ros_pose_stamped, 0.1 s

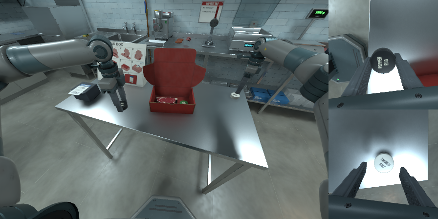R 782 -442 71, 0 0 -100, 86 -51 0, 74. L 526 247 112, 0 0 -100, 100 -1 0, 52. Base. Head 4 45. Camera 138 6 487, 71 5 -71, 8 -100 0
right_pose: {position: {x: 0.7821, y: -0.4422, z: 0.0710}, orientation: {x: -0.868, y: -0.496, z: -0.002, w: 0.001}}
right_gripper: {position: 0.0738}
left_pose: {position: {x: 0.5258, y: 0.2472, z: 0.1121}, orientation: {x: 0.711, y: 0.704, z: -0.003, w: 0.000}}
left_gripper: {position: 0.0515}
base: {forward: 0.0000, left: 0.0000, turn_left: 0.000}
head: {pan: 0.075, tilt: 0.781}

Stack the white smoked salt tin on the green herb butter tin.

right_pose: {position: {x: 0.7848, y: -0.4423, z: 0.0275}, orientation: {x: -0.868, y: -0.496, z: -0.002, w: 0.001}}
left_pose: {position: {x: 0.5259, y: 0.2472, z: 0.1123}, orientation: {x: 0.711, y: 0.704, z: -0.003, w: 0.000}}
left_gripper: {position: 0.0421}
